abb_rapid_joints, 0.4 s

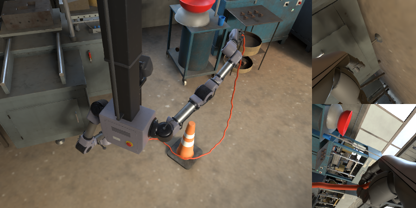R joints 106 23 25 -154 41 82, 783 -462 1162, 75 -65 -11, 66 70 28, 5, tips 20 42 121, 22 62 126, 5 61 125, -11 37 59, -27 36 55. L joints -30 16 92 126 100 -151, 33 486 257, -82 55 -15, -57 -80 19, 96, tips 15 12 123, 26 -105 124, 5 -106 125, -16 -106 122, -40 -102 103. Torso joints 23. Base. Camera -795 -486 2003, 64 25 -72, 40 -91 4
T_ROB_R: MoveAbsJ [106.5,22.7,25.5,-154.2,40.7,81.7], vmax, fine, tool0;
T_ROB_R: g_MoveTo 4.6;
T_ROB_R: Set_thumb [19.7,42.2,121.2];
T_ROB_R: Set_index [21.8,62.3,125.8];
T_ROB_R: Set_middle [5.0,61.3,125.5];
T_ROB_R: Set_ring [-11.2,37.1,58.8];
T_ROB_R: Set_little [-26.9,36.5,54.7];
T_ROB_L: MoveAbsJ [-29.9,15.5,91.9,126.3,99.8,-151.5], vmax, fine, tool0;
T_ROB_L: g_MoveTo 96.0;
T_ROB_L: Set_thumb [15.0,12.0,123.1];
T_ROB_L: Set_index [25.9,-105.4,124.4];
T_ROB_L: Set_middle [5.0,-106.2,125.3];
T_ROB_L: Set_ring [-16.1,-106.3,121.7];
T_ROB_L: Set_little [-39.7,-102.0,103.2];
Set_torso [23.2];
Set_base [0.0,0.0,0.0];

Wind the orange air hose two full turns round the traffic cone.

T_ROB_R: MoveAbsJ [102.9,15.9,29.9,-151.8,48.7,86.3], vmax, fine, tool0;
T_ROB_R: g_MoveTo 0.0;
T_ROB_R: Set_thumb [20.8,49.4,119.1];
T_ROB_R: Set_index [21.2,59.5,125.0];
T_ROB_R: Set_middle [5.0,49.3,119.5];
T_ROB_R: Set_ring [-10.9,37.1,59.5];
T_ROB_R: Set_little [-26.5,36.6,54.7];
Set_base [0.2,0.1,0.0];
